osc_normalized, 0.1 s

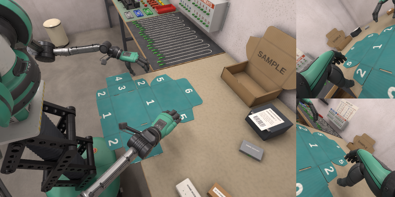R 525 -186 65, 37 26 -89, 73 52 45, 71, tips 15 3 124, 21 89 126, 4 89 125, -12 90 122, -27 92 108. L 513 178 62, 40 -22 -89, -76 46 -45, 72, tips 15 -3 125, 21 -89 126, 4 -89 125, -12 -90 122, -28 -92 108. Base. Camera 358 -539 693, 17 62 -76, 95 -30 -4

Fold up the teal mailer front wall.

[0.000, 0.000, 0.000, 0.000, 0.000, 0.000, -0.46, 0.000, 0.000, 0.000, 0.000, 0.000, 0.000, 0.000, 0.000, 0.000, 0.000, 0.000, 0.000, 0.000, 0.000, 0.000, 0.000, 0.000, 0.000, 0.000, 0.000, 0.000, -0.46, 0.000, 0.000, 0.000, 0.000, 0.000, 0.000, 0.000, 0.000, 0.000, 0.000, 0.000, 0.000, 0.000, 0.000, 0.000, -0.002, 0.001, 0.000]
